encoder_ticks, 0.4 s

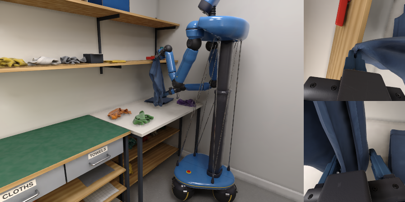R joints -13 -14 99 43 -24 -47, 511 -55 947, 80 46 -38, 50 -87 0, 66. L joints -15 19 143 11 -95 -81, 538 45 1336, 82 -42 -38, -43 -3 -90, 4. Torso joints 795. Base. Camera -503 1609 1383, 56 -79 -25, -82 -58 1
1901,1884,3175,2532,1779,1518,66,1872,2266,3679,2173,968,1128,4,795,0,0,2048

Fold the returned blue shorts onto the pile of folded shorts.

1901,1883,3177,2531,1779,1519,40,1872,2265,3680,2173,970,1128,0,795,0,0,2048
